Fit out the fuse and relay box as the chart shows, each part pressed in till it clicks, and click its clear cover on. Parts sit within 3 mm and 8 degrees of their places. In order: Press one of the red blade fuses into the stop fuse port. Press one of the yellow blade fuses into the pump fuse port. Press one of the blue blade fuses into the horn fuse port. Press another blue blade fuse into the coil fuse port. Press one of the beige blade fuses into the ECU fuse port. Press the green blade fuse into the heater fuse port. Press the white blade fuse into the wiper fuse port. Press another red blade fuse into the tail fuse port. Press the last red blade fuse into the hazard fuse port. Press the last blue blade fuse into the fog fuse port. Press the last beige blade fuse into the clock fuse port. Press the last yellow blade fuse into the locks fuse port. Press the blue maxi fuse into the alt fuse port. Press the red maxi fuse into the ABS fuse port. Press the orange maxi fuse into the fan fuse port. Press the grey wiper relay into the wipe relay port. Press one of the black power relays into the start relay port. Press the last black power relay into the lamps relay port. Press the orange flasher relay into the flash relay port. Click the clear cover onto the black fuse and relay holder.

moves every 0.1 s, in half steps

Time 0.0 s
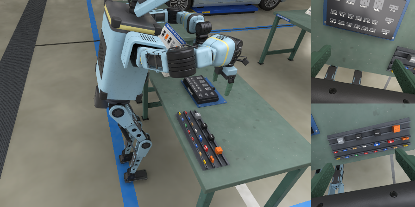C540 R583653474500600500528500404110e525593424 L572670566500600500528500404110e535621633

hold
B500499498
B499496494
B498492489
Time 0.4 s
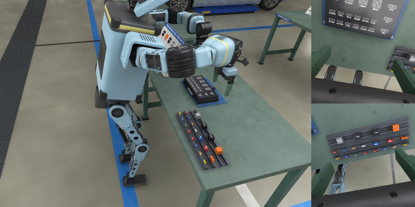C540 R583652472500600500527500404110e524593422 L572670564500600500527500404110e536621632

B497488483
B497484477
B496480472
B495477468
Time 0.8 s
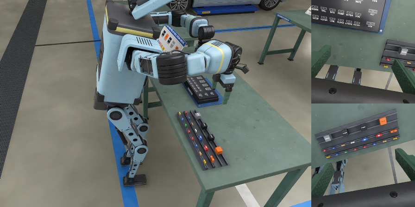C540 R578652458500600500521500402110e516593412 L573670551500600500520500402110e541621620

B494474464
B493472459
B492469455
B492467453
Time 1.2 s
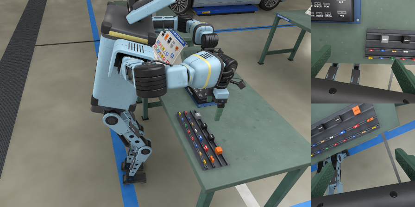C540 R563652428500600500507500400110e498593394 L572670521500600500506500400110e550621597

B492466450
B491464448
B490463448
B490463447
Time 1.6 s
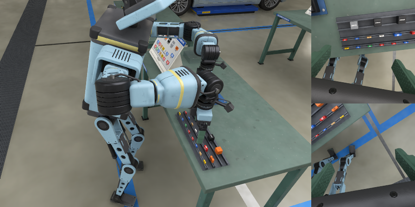C540 R543653397500600500491500400110e473593374 L566670487500600500490500400110e556621567

B491464447
B491464447
B491464448
B492465450
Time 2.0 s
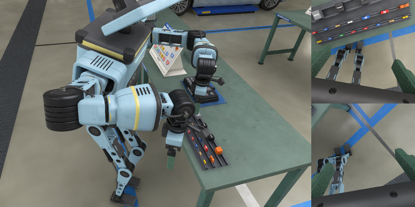C540 R517653370500600500475500403110e444593359 L555670455500600500474500403110e557621535

B492467453
B492469456
B493472459
B494475463
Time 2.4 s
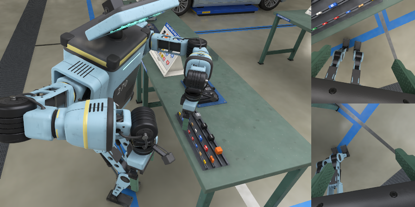C540 R492653351500600500462500408110e418593349 L541670430500600501462501408110e554621508

B495477467
B496480472
B497484477
B497488483
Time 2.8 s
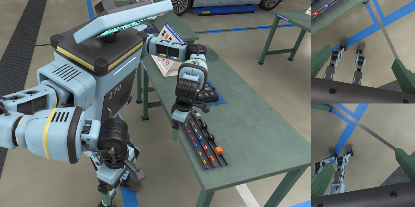C540 R476653341500600500454500411110e400593345 L531670416500600501454501411110e551621491

B498492489
B499496494
hold
hold
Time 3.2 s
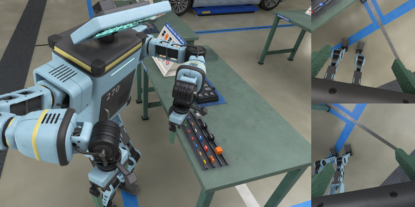C540 R473653339500600500453500412110e396593344 L529670413500600500453500412110e549621487

hold
hold
hold
L506514524500506500460
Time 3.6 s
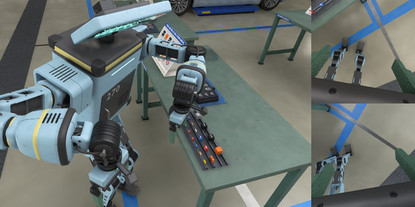C540 R473653339500600500453500412110e396593344 L529670414500600500452500412110e550621487

L513528550500510500460
L519540574500516500460
L523548587500522500460
L523552593500524500460
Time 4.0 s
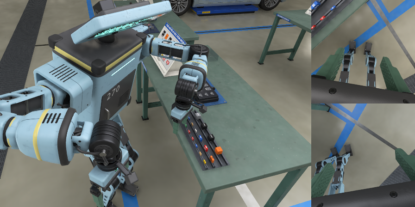C540 R473653339500600500453500412110e396593344 L534680431500600500441500420059e556627501

L523550593500526500460e523522593
L523550593501526501467e517518593
L524552592501524501500
L524554595500524500500
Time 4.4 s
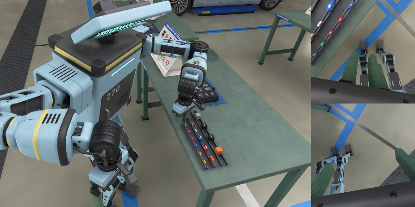C540 R473653339500600500453500412110e396593344 L539691451500600500426500433019e560632522

L523550593500524500500
L523550593500524500500
L524550592500524500500
L524552595500526500500e479508592
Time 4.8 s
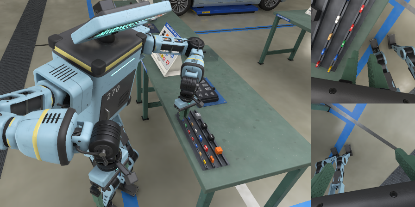C540 R473653339500600500453500412110e396593344 L545703472500600499415500448019e559637545

L524552595501526499500e475502591
L524548595501524499500
L524544595500524500500
L525538596500524500500
